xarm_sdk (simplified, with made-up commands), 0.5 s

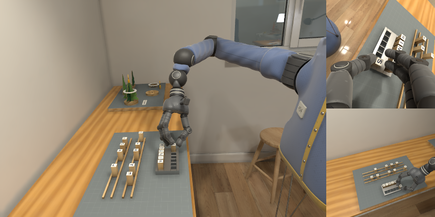R 584 -106 83, 9 64 -76, 86 33 38, 19, tips 0 -21 177, 15 19 178, -15 21 179. Base. Camera 559 710 543, 7 -93 -37, -100 -5 -6
arm.set_servo_cartesian([584.5, -105.7, 82.7, 153.4, -31.8, 125.7])
arm.set_gripper_position(103)
arm.move_thumb(0.0, -21.3, 176.5)
arm.move_index(15.2, 18.7, 177.9)
arm.move_middle(-15.2, 20.7, 178.7)
base.move(0.0, 0.0, 0.0)

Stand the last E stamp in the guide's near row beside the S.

arm.set_servo_cartesian([624.5, -56.9, 118.2, 160.0, -25.0, 146.2])
arm.move_thumb(0.0, -21.2, 176.5)
arm.move_index(15.2, 19.2, 178.1)
arm.move_middle(-15.2, 19.7, 177.7)
base.move(0.1, 0.0, 0.0)
